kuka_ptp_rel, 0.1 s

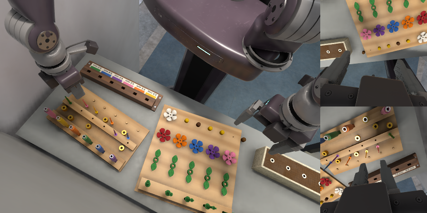R joints -9 37 20 96 0 28 9, 451 -130 175, -2 0 -100, 0 -100 0, 28. L joints 40 -4 32 139 -1 14 -38, 209 313 246, 0 1 -100, 0 -100 -1, 94. Torso joints 818. Base. Camera 499 199 663, -36 -23 -91, -70 71 10

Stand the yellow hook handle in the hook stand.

R: PTP_REL {A1 0.41, A2 4.87, A3 -1.89, A4 -6.00, A5 0.01, A6 3.03, A7 -0.42}
